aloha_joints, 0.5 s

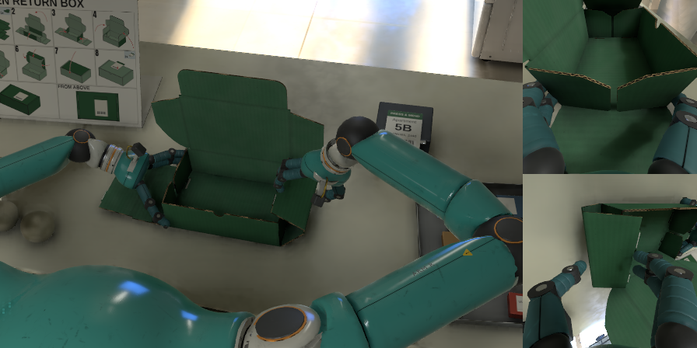R joints 94 77 -66 110 97 -57 -40, 530 -153 112, 18 44 -88, -8 90 44, 67, tips 0 -43 146, 12 41 147, -12 41 147. L joints 66 59 -50 80 138 -55 -3, 549 115 25, 2 -91 -42, -100 1 -7, 126, tips 0 92 134, 12 -84 139, -12 -80 141. Torso joints 379. Base. Camera -245 -333 1061, 63 21 -75, 25 -97 -6
[1.155, 1.038, -0.871, 1.392, 2.402, -0.956, -0.045, 1.00, 0.000, 0.092, 0.134, 0.012, -0.084, 0.139, -0.012, -0.080, 0.141, 1.634, 1.351, -1.154, 1.928, 1.699, -0.999, -0.690, 0.53, 0.000, -0.043, 0.146, 0.012, 0.041, 0.147, -0.012, 0.041, 0.147, 0.379, 0.000, 0.000, 0.000]

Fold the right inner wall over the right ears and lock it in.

[1.158, 1.032, -0.877, 1.379, 2.404, -0.968, -0.038, 1.00, 0.000, 0.072, 0.144, 0.012, -0.080, 0.141, -0.012, -0.051, 0.149, 1.380, 1.366, -1.042, 1.837, 2.010, -0.786, -1.107, 0.53, 0.000, -0.040, 0.146, 0.012, 0.038, 0.147, -0.012, 0.040, 0.147, 0.379, 0.000, 0.000, 0.000]
